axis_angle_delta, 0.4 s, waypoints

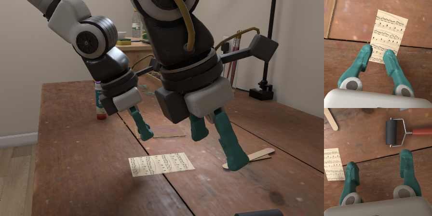R 615 -247 122, 39 0 -92, 1 -100 0, 72. L 586 -39 67, 42 -6 -91, -14 -99 0, 20. Camera 433 -519 270, 35 89 -30, 93 -37 1

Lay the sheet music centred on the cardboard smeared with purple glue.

right position: -0.4 -0.4 0.1; rotation: -0.02 0.85 -0.53 0.8
left position: 1.1 -2.4 -0.9; rotation: -0.06 -0.98 -0.17 3.1
